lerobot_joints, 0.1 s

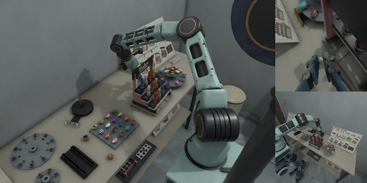R joints -130 -59 -122 84 -75 81 128, 547 -280 104, -11 -42 -90, -96 26 0, 13. Torso joints 314. Base. Camera -22 472 796, 46 -60 -65, -79 -61 0
{"j1.pos": -129.7, "j2.pos": -59.4, "j3.pos": -122.3, "j4.pos": 83.6, "j5.pos": -74.9, "j6.pos": 81.4, "j7.pos": 127.9, "grip.pos": 9, "t1.pos": 314.2, "forward.pos": 0.0, "left.pos": 0.0, "turn_left.pos": 0.0}

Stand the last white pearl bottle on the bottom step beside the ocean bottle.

{"j1.pos": -129.8, "j2.pos": -59.1, "j3.pos": -122.1, "j4.pos": 83.3, "j5.pos": -74.6, "j6.pos": 81.9, "j7.pos": 127.5, "grip.pos": 6, "t1.pos": 314.2, "forward.pos": 0.0, "left.pos": -0.2, "turn_left.pos": 0.0}
